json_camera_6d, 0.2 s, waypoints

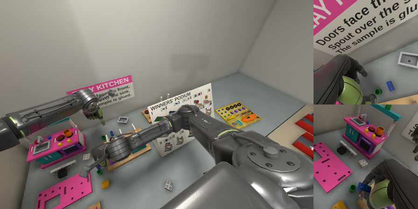R -250 267 513, -20 84 50, -78 -44 45, 1, tips 14 36 123, 16 60 124, 7 45 62, -10 42 56, -22 41 51. L -304 87 638, 11 80 59, 65 40 -65, 27, tips 15 -18 124, 15 -76 125, 6 -44 74, -10 -40 66, -22 -39 59. Base. Camera 1439, 0 -71 -70
{"right": {"position": [-0.250, 0.267, 0.513], "rotation": [-0.597, 0.302, -0.743, -0.778, -0.444, 0.445], "gripper": 0.001, "thumb": [0.014, 0.036, 0.123], "index": [0.016, 0.060, 0.124], "middle": [0.007, 0.045, 0.062], "ring": [-0.010, 0.042, 0.056], "little": [-0.022, 0.041, 0.051]}, "left": {"position": [-0.304, 0.087, 0.638], "rotation": [0.755, -0.456, 0.471, 0.647, 0.396, -0.652], "gripper": 0.027, "thumb": [0.015, -0.018, 0.124], "index": [0.015, -0.076, 0.125], "middle": [0.006, -0.044, 0.074], "ring": [-0.010, -0.040, 0.066], "little": [-0.022, -0.039, 0.059]}, "base": [0.000, 0.000, 0.000]}

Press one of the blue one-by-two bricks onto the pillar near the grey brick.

{"right": {"position": [-0.178, 0.327, 0.507], "rotation": [-0.595, 0.308, -0.742, -0.782, -0.437, 0.446], "gripper": 0.000, "thumb": [0.020, 0.068, 0.107], "index": [0.022, 0.028, 0.107], "middle": [0.007, 0.045, 0.062], "ring": [-0.010, 0.042, 0.056], "little": [-0.021, 0.041, 0.052]}, "left": {"position": [-0.287, 0.140, 0.697], "rotation": [0.861, -0.357, 0.363, 0.502, 0.475, -0.723], "gripper": 0.027, "thumb": [0.015, -0.018, 0.124], "index": [0.015, -0.076, 0.125], "middle": [0.006, -0.044, 0.074], "ring": [-0.010, -0.040, 0.066], "little": [-0.021, -0.038, 0.059]}, "base": [0.000, 0.000, 0.000]}
